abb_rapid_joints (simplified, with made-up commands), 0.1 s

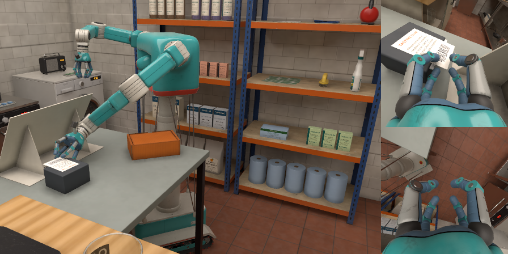R joints 90 56 -76 110 96 -79 141, 438 -151 1085, 9 10 -99, 38 -92 -6, 36, tips 0 -24 123, 25 0 123, 0 25 123, -25 0 123. L joints 58 46 -93 77 7 -83 -82, 586 449 879, 61 71 -34, 56 -9 82, 30, tips 0 22 123, 22 0 123, 0 -22 123, -22 0 123. Torso joints 517. Base. Camera 542 1704 1424, -35 -87 -34, -93 37 2
T_ROB_R: MoveAbsJ [90.1,55.9,-76.1,110.3,96.4,-79.2,141.1], v10, fine, tool0;
T_ROB_R: g_MoveTo 35.6;
T_ROB_R: Set_thumb [0.0,-24.5,123.3];
T_ROB_R: Set_index [24.6,0.0,123.1];
T_ROB_R: Set_middle [0.0,24.6,122.9];
T_ROB_R: Set_ring [-24.7,0.0,122.8];
T_ROB_L: MoveAbsJ [57.9,46.0,-92.7,76.6,7.4,-83.2,-82.0], v10, fine, tool0;
T_ROB_L: g_MoveTo 30.3;
T_ROB_L: Set_thumb [0.0,22.0,123.5];
T_ROB_L: Set_index [21.6,0.0,123.2];
T_ROB_L: Set_middle [0.0,-21.8,123.2];
T_ROB_L: Set_ring [-21.7,0.0,123.2];
Set_torso [516.6];
Set_base [0.0,0.0,0.0];

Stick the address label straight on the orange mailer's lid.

T_ROB_R: g_MoveTo 36.1;
T_ROB_R: Set_thumb [0.0,-24.7,123.4];
T_ROB_R: Set_index [24.2,0.0,122.9];
T_ROB_R: Set_middle [0.0,24.9,123.0];
T_ROB_R: Set_ring [-25.0,0.0,122.9];
T_ROB_L: MoveAbsJ [58.0,45.9,-92.6,75.3,7.6,-81.9,-82.5], v60, fine, tool0;
T_ROB_L: g_MoveTo 30.7;
T_ROB_L: Set_thumb [0.0,22.8,123.7];
T_ROB_L: Set_index [21.5,0.0,123.6];
T_ROB_L: Set_middle [0.0,-21.9,123.6];
T_ROB_L: Set_ring [-21.9,0.0,123.6];
